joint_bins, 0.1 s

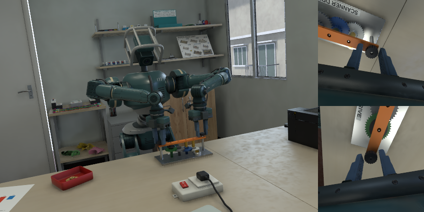R joints 102 23 -107 85 -78 79 118, 505 -90 848, -1 0 -100, 86 51 0, 35. L joints 99 30 -103 89 98 -82 -116, 502 129 848, 0 0 -100, -12 99 0, 35. Torso joints 283. Base. Camera 1726 -459 1233, -94 29 -17, 31 94 -10

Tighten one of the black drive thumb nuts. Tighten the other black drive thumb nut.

126 129 131 127 126 130 84 81 128 128 129 128 128 128 172 82 128 128 128 128
